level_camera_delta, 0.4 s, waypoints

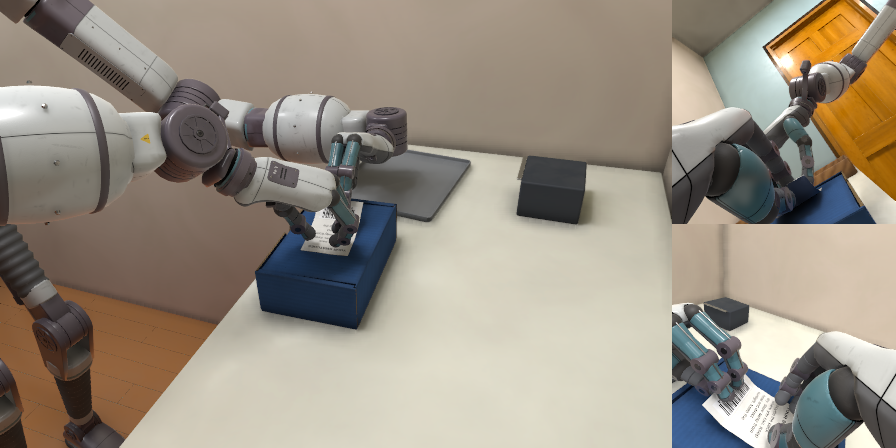R -43 458 715, 19 92 35, 97 -12 -20, 23, tips 22 36 153, 30 80 155, 6 80 154. L -19 459 801, -27 54 -80, 17 84 51, 0, tips 21 -49 152, 29 -65 154, 6 -65 153. Base. Camera 1370, -3 53 85, 100 5 0

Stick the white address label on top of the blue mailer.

R502519508500500500499t500500500i500500500m500500500 L499500500500500500500t501488496i500509496m501505497 B500500500
